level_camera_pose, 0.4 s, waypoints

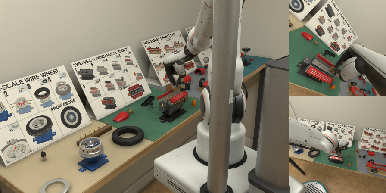R 128 485 1326, 10 96 25, -71 -11 70, 0, tips 22 55 175, 23 77 176, 9 64 90, -14 61 80, -31 59 72. Base. Camera 641, -2 38 92, 100 5 0
R532621582510596525429489570000t500500500i500500500m500500500r500500500l500500500 B500500500

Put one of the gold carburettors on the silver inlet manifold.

R532622582510596525428489569000t501509497i501491497l501500500
